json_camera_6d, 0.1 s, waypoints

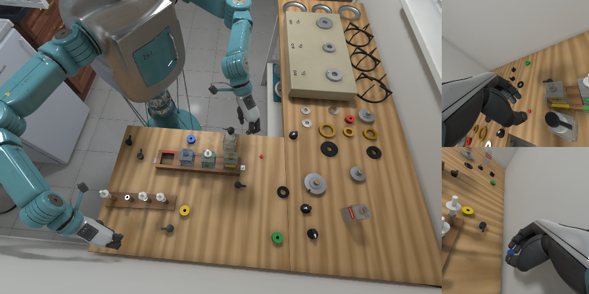R -339 280 683, 0 43 90, 82 52 -24, 12, tips 16 34 123, 23 62 125, 6 61 125. L 92 -77 789, -1 43 90, -58 -73 35, 30, tips 15 -24 124, 24 -69 126, 6 -70 126. Base. Camera 893, 1 -43 -90
{"right": {"position": [-0.339, 0.280, 0.683], "rotation": [0.572, -0.739, 0.357, 0.820, 0.518, -0.243], "gripper": 0.012, "thumb": [0.016, 0.034, 0.123], "index": [0.023, 0.062, 0.125], "middle": [0.006, 0.061, 0.125]}, "left": {"position": [0.092, -0.077, 0.789], "rotation": [-0.812, 0.525, -0.256, -0.584, -0.734, 0.347], "gripper": 0.030, "thumb": [0.015, -0.024, 0.124], "index": [0.024, -0.069, 0.126], "middle": [0.006, -0.070, 0.126]}, "base": [0.000, 0.000, 0.000]}

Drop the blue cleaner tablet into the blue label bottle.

{"right": {"position": [-0.313, 0.227, 0.663], "rotation": [0.578, -0.734, 0.356, 0.816, 0.525, -0.242], "gripper": 0.010, "thumb": [0.016, 0.036, 0.123], "index": [0.023, 0.061, 0.124], "middle": [0.006, 0.061, 0.124]}, "left": {"position": [0.092, -0.077, 0.789], "rotation": [-0.803, 0.537, -0.259, -0.596, -0.729, 0.337], "gripper": 0.030, "thumb": [0.015, -0.025, 0.124], "index": [0.024, -0.069, 0.126], "middle": [0.006, -0.069, 0.126]}, "base": [0.000, 0.001, 0.000]}
